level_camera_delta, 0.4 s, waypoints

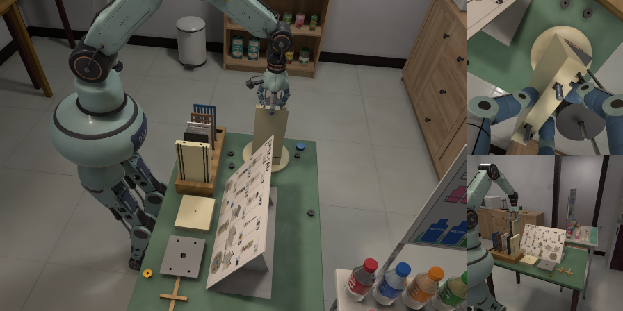R 149 754 962, 1 100 -3, 10 3 99, 31, tips 0 -17 148, 22 16 147, -22 15 147. Base. Camera 1041, 2 72 70, 100 -3 0

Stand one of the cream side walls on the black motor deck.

R500499499500500500527t500487497i519506499m486505498 B500500500
